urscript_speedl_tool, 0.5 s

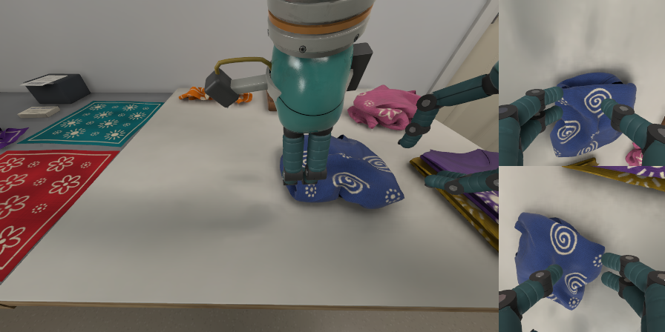R 232 146 180, -14 94 32, 31 35 -88, 41, tips 0 -30 146, 12 29 147, -12 29 147. L 62 151 195, 13 94 33, -1 -33 94, 40, tips 0 29 146, 12 -28 147, -12 -28 147. Base. Head 0 42. Camera 1048, 0 67 74, 100 0 0

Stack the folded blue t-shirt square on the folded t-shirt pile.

speedl(in_tool([0.007, 0.004, 0.005, 0.03, 0.01, 0.48]), a=5) # right
rq_move(172) # right
set_thumb([0.000, 0.000, 0.000]) # right
set_index([0.000, 0.000, 0.000]) # right
set_middle([0.000, 0.000, 0.000]) # right
speedl(in_tool([-0.012, -0.014, 0.004, -0.02, 0.00, 0.00]), a=5) # left
rq_move(173) # left
set_thumb([0.000, 0.000, 0.000]) # left
set_index([0.000, 0.000, 0.000]) # left
set_middle([0.000, 0.000, 0.000]) # left
set_base([0.000, 0.000, 0.000])
set_head([0.00, 0.00])
